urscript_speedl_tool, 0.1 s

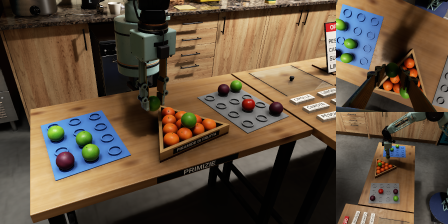R -44 452 794, -1 100 0, 78 1 62, 50. Base. Camera 591, 1 53 85, 100 -2 0

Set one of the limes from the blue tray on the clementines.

speedl(in_tool([-0.152, 0.139, 0.037, 0.01, -0.01, -0.27]), a=5)
rq_move(185)
set_base([0.000, 0.000, 0.00])
